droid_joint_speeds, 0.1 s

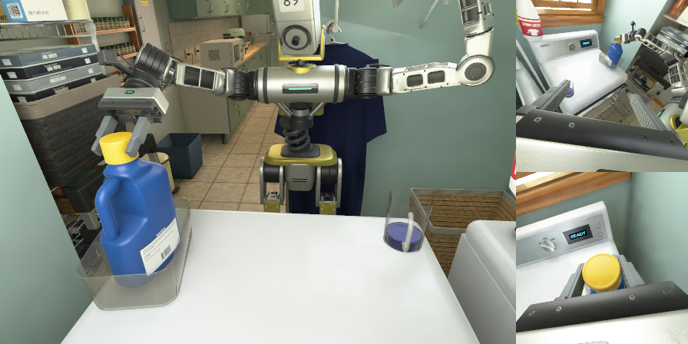R joints 115 41 -103 69 -107 54 41, 697 -302 1259, 82 -7 -56, -9 -100 0, 57. L joints 108 67 -19 103 -60 107 18, 270 286 1463, 62 -63 -47, -71 -70 0, 110. Torso joints 473. Camera 1144 30 1453, -87 -16 -46, -15 99 -5

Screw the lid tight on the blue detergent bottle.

[0.04, -0.28, -0.13, -0.09, -0.38, 0.42, 0.79, 0.57, -0.01, 0.00, 0.00, 0.00, 0.00, 0.00, -0.01, 0.00, 0.000]
